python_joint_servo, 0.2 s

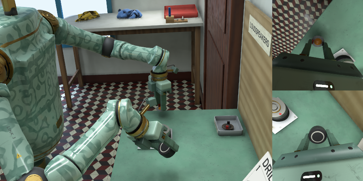R joints 41 38 -48 116 55 -83 -162, 524 -135 902, 58 29 -76, 76 -53 38, 55. L joints 59 39 -60 92 100 -115 -69, 502 234 852, -1 -1 -100, 48 -88 0, 38. Torso joints 326. Base. Camera 533 -964 1490, -10 90 -43, 99 7 -7
right.servo_j([0.713, 0.665, -0.844, 2.021, 0.967, -1.443, -2.819])
right.gripper.move(0.055)
left.servo_j([1.026, 0.678, -1.045, 1.603, 1.738, -2.009, -1.207])
left.gripper.move(0.038)
torso.move(0.326)
base.move(0.000, 0.000, 0.000)

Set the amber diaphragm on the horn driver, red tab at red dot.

right.gripper.move(0.045)
left.servo_j([1.042, 0.672, -1.055, 1.605, 1.752, -2.018, -1.138])
left.gripper.move(0.036)
